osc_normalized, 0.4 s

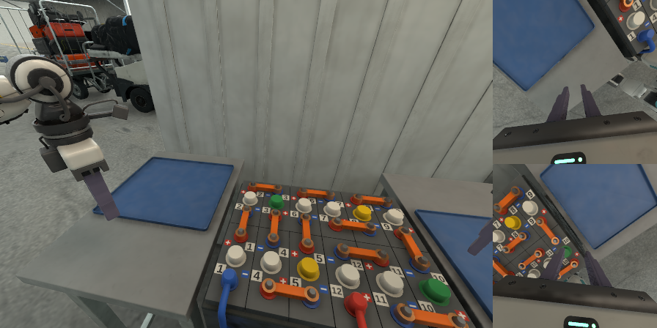R 292 -460 147, 3 -5 -100, -89 -45 0, 50. L 500 241 151, 0 0 -100, -77 -64 0, 30. Base. Camera 158 -12 463, 83 -11 -54, -13 -99 0

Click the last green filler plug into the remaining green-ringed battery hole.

[-0.163, -0.484, 0.016, 0.053, 0.026, 0.003, 0.21, 0.000, 0.000, 0.000, 0.000, 0.000, 0.000, 0.54, 0.000, 0.000, 0.000]
